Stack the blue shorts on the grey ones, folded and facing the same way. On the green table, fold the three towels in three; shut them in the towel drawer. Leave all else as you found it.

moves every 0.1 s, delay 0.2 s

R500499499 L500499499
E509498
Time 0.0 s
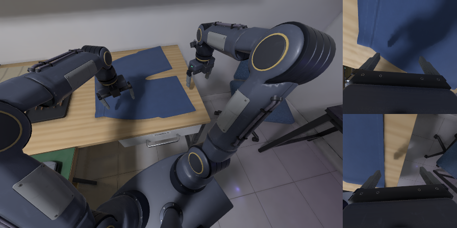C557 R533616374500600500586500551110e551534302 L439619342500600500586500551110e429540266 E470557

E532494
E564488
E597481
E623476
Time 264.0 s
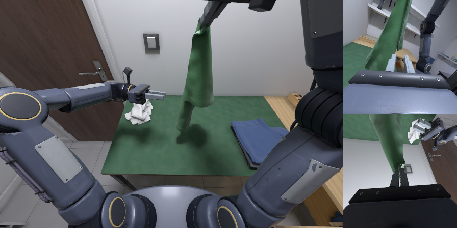C549 R520523348476576560404492472003e572540284 L493583346597495477477466409022e415550293 E500549

L519498495
L519498495
L518499495500500500503
L511499496500500500495
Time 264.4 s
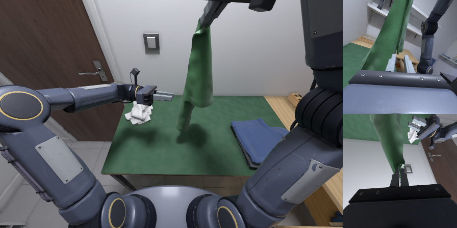C549 R520523348476576560404492472003e572540284 L501583344597495478478466409022e417549293 E500549

L503499498
hold
L500499499500500500505
hold
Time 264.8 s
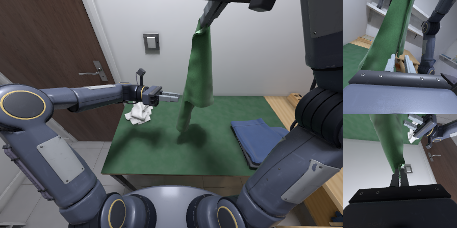C549 R520523348476576560404492472003e572540284 L506583343597495478478466409025e418549294 E500549

hold
hold
hold
hold
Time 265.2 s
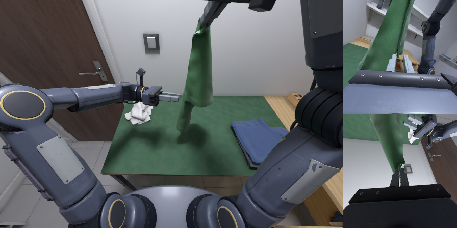C549 R520523348476576560404492472003e572540284 L506583343597495478478466409020e418549294 E500549

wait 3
L504499498
L508499497
L510499496
L511499496
L511499496
L510499496
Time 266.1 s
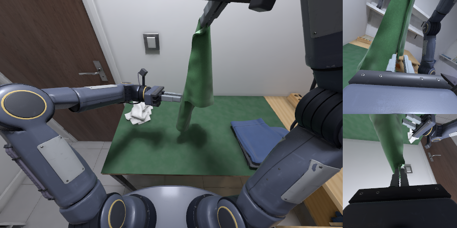C549 R520523348476576560404492472003e572540284 L509583342597495478478466409020e419549294 E500549

L510499496
L510499496
L510499497
L509499497
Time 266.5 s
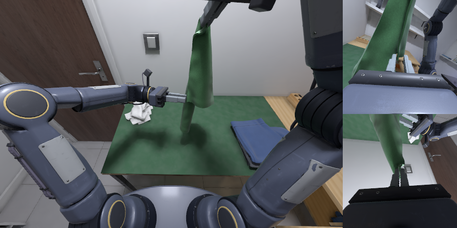C549 R520523348476576560404492472003e572540284 L514582341597495478478466409020e420549295 E500549

L506499498
hold
L500499499
hold
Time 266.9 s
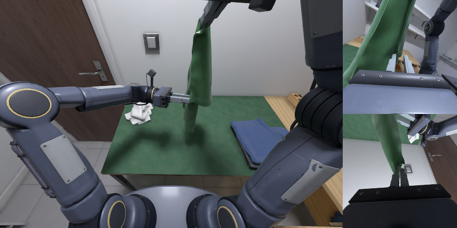C549 R520523348476576560404492472003e572540284 L517582340597495478478466409020e421549296 E500549

hold
hold
hold
hold
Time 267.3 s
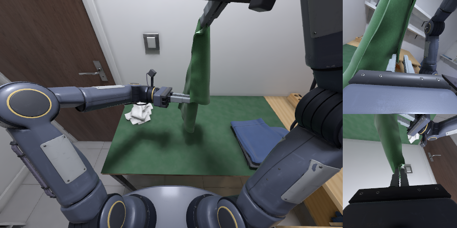C549 R520523348476576560404492472003e572540284 L517582340597495478478466409020e421549296 E500549

hold
hold
hold
hold
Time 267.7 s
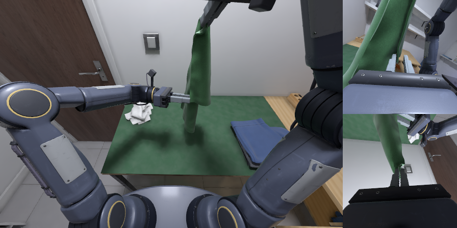C549 R520523348476576560404492472003e572540284 L517582340597495478478466409020e421548296 E500549

hold
hold
hold
hold
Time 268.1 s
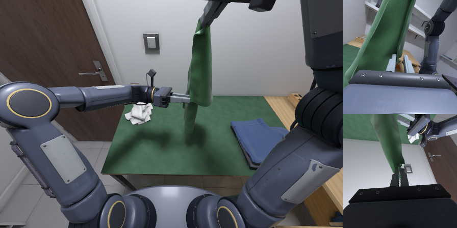C549 R520523348476576560404492472003e572540284 L517582340597495478478466409020e421548296 E500549

hold
hold
hold
hold
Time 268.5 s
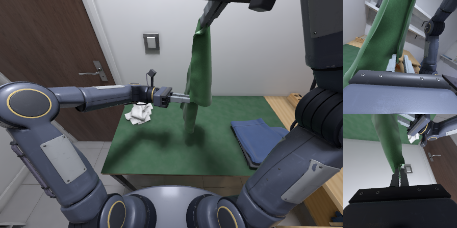C549 R520523348476576560404492472003e572540284 L517582340597495478478466409020e421548296 E500549

hold
hold
hold
hold
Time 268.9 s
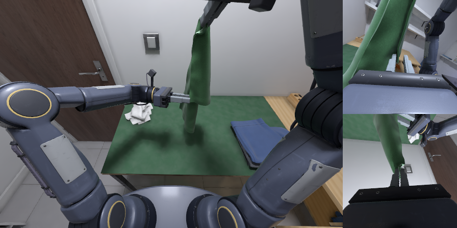C549 R520523348476576560404492472003e572540284 L517582340597495478478466409020e421548296 E500549

hold
hold
hold
hold
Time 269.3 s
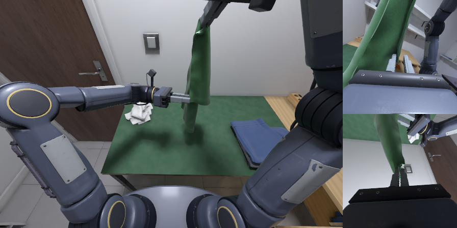C549 R520523348476576560404492472003e572540284 L517582340597495478478466409020e421548296 E500549

hold
hold
hold
hold
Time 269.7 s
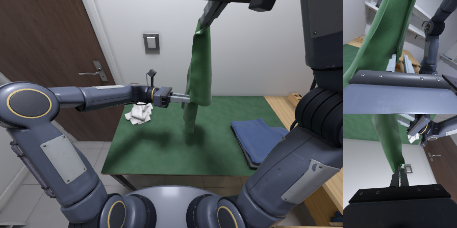C549 R520523348476576560404492472003e572540284 L517582340597495478478466409020e421548296 E500549

hold
hold
hold
hold
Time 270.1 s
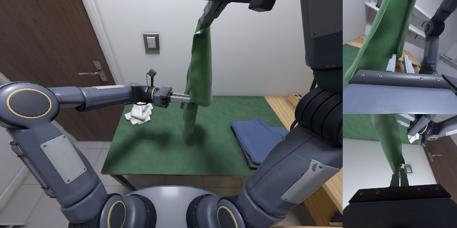C549 R520523348476576560404492472003e572540284 L517582340597495478478466409020e421548296 E500549

hold
hold
hold
hold
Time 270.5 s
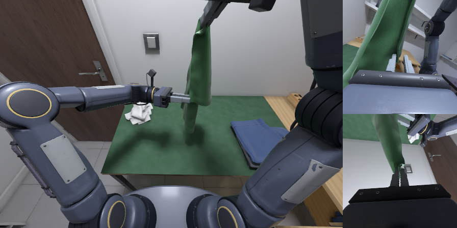C549 R520523348476576560404492472003e572540284 L517582340597495478478466409020e421548296 E500549

hold
hold
hold
hold
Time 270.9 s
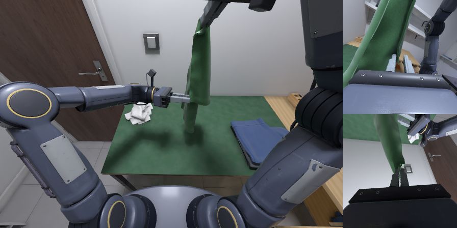C549 R520523348476576560404492472003e572540284 L517582340597495478478466409020e421548296 E500549

L500498496500500500505
L500497493500500500504
L500497492
L500497492500501500500
L502497493500505500500
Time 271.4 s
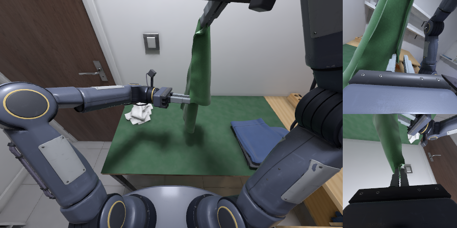C549 R520523348476576560404492472003e572540284 L517582339597495478478466409021e421548295 E500549

L504497493500509500500
L505498493501511500500
L504498494500511500500
L503498495500507500500
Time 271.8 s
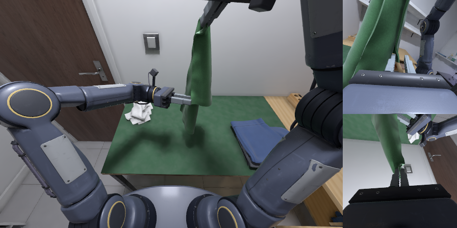C549 R520523348476576560404492472003e572540284 L518581336596495471472466410024e422548296 E500549

hold
L500499498
hold
hold
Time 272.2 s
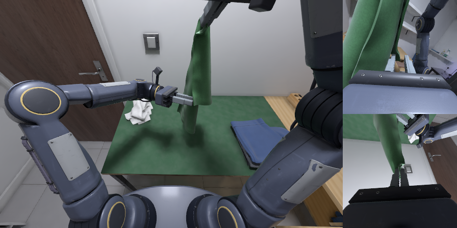C549 R520523348476576560404492472003e572540284 L519580335592495462462466414024e423550299 E500549

hold
hold
hold
hold
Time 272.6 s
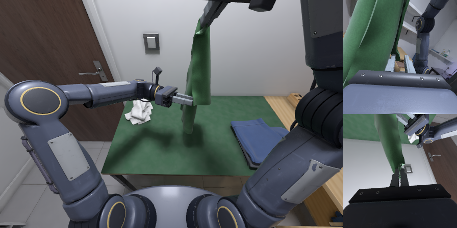C549 R520523348476576560404492472003e572540284 L519580335592495462463466414024e423550299 E500549

hold
hold
hold
hold
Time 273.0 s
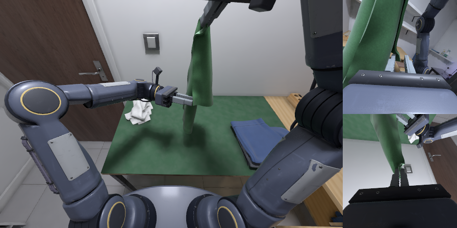C549 R520523348476576560404492472003e572540284 L519580335592495462463466414024e423550299 E500549

hold
hold
hold
hold
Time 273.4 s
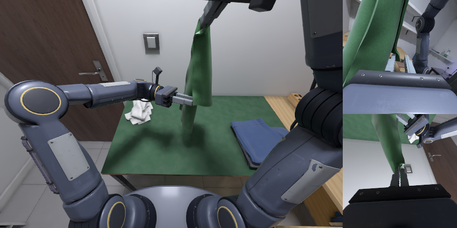C549 R520523348476576560404492472003e572540284 L519580335592495462463466414024e423550299 E500549

hold
hold
hold
hold
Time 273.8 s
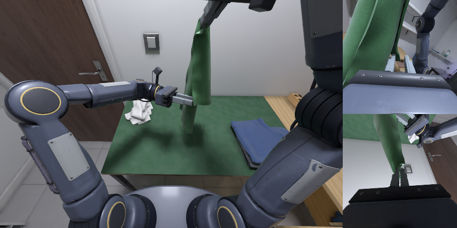C549 R520523348476576560404492472003e572540284 L519580335592495462463466414024e423550299 E500549

hold
hold
hold
hold
